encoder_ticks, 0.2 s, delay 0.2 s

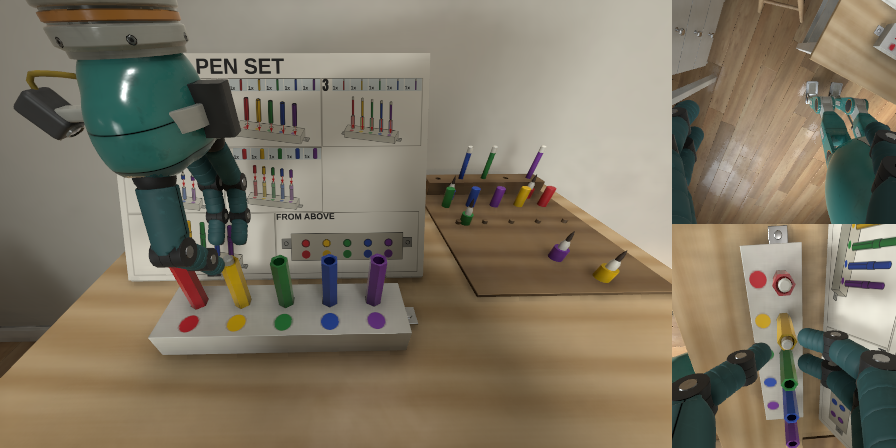R joints 85 32 -74 103 80 -91 112, 387 -6 126, 3 -4 -100, 92 -39 5, 20, tips 0 -19 145, 12 19 146, -12 19 146. L joints 5 129 23 107 -47 94 -60, 314 358 418, 0 -1 -100, 1 -100 1, 126, tips 0 75 145, 12 -74 147, -12 -74 147. Torso joints 486. Base. Head -24 37. Camera 188 -36 277, 73 -33 -60, -41 -91 0
3013,2407,1211,3223,2958,1018,3317,20,0,-19,145,12,19,146,-12,19,146,2110,3517,2308,3270,1517,3116,1362,126,0,75,145,12,-74,147,-12,-74,147,486,0,0,2048,1775,2465

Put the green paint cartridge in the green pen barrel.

3007,2524,1252,3335,2999,992,3301,20,0,-18,145,12,18,146,-12,18,146,2110,3518,2308,3270,1517,3115,1363,126,0,75,145,12,-74,147,-12,-74,147,486,0,0,2048,1775,2465
